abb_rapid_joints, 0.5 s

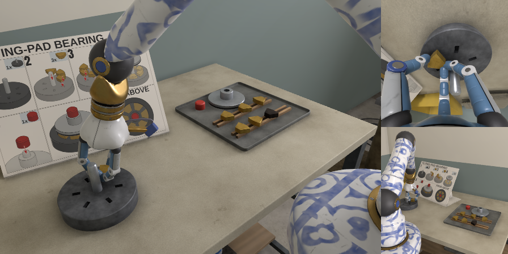R joints -17 45 16 92 -9 32 -92, 546 291 55, 14 19 -97, -61 79 7, 18, tips 0 -39 146, 6 2 146, -4 2 144. Torso joints 509. Base. Camera 27 452 479, 67 -52 -53, -62 -78 -3
MoveAbsJ [-17.4,45.0,15.6,92.1,-9.2,31.7,-92.4], vmax, fine, tool0;
g_MoveTo 17.6;
Set_thumb [0.0,-39.4,145.8];
Set_index [5.9,2.4,145.8];
Set_middle [-4.4,1.6,143.8];
Set_torso [509.5];
Set_base [0.0,0.0,0.0];

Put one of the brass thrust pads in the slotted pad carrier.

MoveAbsJ [-17.5,45.4,15.4,92.1,-9.3,31.2,-92.3], vmax, fine, tool0;
g_MoveTo 17.8;
Set_thumb [0.0,-24.7,142.0];
Set_index [-11.8,-6.3,132.5];
Set_middle [9.7,-5.6,133.8];
